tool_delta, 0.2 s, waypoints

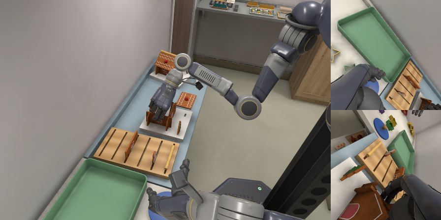R 3 653 711, -34 93 11, -27 1 -96, 16, tips 15 31 124, 24 62 125, 7 62 125, -10 41 65, -22 39 58. L 32 497 316, -4 37 93, 69 -66 29, 96, tips 15 12 123, 21 -106 124, 4 -106 125, -13 -107 122, -28 -104 102. Base. Camera 722, 3 66 75, 100 -5 0

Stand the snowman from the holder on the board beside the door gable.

R500499497501502499501t500500500i500500500m500502500r500500500l501500501 L500500500500500500500 B500500500
